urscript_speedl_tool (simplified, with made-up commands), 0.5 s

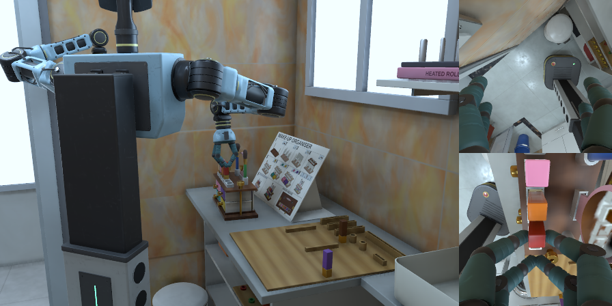R -16 372 1504, 7 98 -19, 97 -3 23, 14, tips 18 -14 131, 19 17 131, -19 6 131, -19 -5 131. L -497 117 1588, 0 100 0, 93 0 -36, 112, tips 19 66 131, 19 -66 131, -19 -66 131, -19 66 131. Base. Camera 568, 0 21 98, 100 1 0

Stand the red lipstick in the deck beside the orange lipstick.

right: speedl(in_tool([0.003, 0.000, 0.011, 0.00, 0.00, 0.00]), a=5)
right: rq_move(254)
right: set_thumb([0.000, 0.000, 0.000])
right: set_index([0.000, 0.000, 0.000])
right: set_middle([0.000, 0.000, 0.000])
right: set_ring([0.000, 0.000, 0.000])
left: speedl(in_tool([0.000, 0.000, 0.000, 0.00, 0.00, 0.00]), a=5)
left: rq_move(0)
left: set_thumb([0.000, 0.000, 0.000])
left: set_index([0.000, 0.000, 0.000])
left: set_middle([0.000, 0.000, 0.000])
left: set_ring([0.000, 0.000, 0.000])
set_base([0.000, 0.000, 0.000])
